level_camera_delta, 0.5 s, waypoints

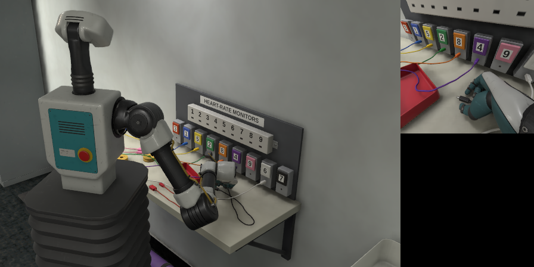R 78 948 1588, -42 85 33, 61 0 79, 13, tips 15 27 124, 15 66 125, 6 43 74, -10 40 66, -21 39 60. Base. Camera 1829, 0 41 91, 100 -1 0

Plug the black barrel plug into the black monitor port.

R501506500500500500493t499505500i500495500m500500500r500500500l500500500 B500499500
